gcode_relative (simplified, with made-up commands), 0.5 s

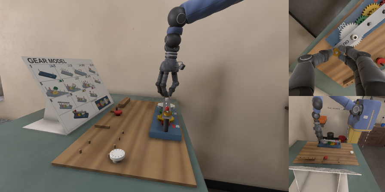R 445 -768 118, 1 0 -100, 78 62 1, 13, tips 0 -22 175, 15 12 177, -15 15 177. Base. Camera 543 -32 272, 3 -97 -24, -100 -4 6

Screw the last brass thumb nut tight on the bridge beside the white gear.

G91 G1 X0.0 Y0.1 Z0.0 A-0.1 B0.1 C-17.3 S0.0
M100 (thumb) 0.0 -0.2 1.6
M100 (index) 0.0 -0.3 0.2
M100 (middle) 0.0 0.0 0.7
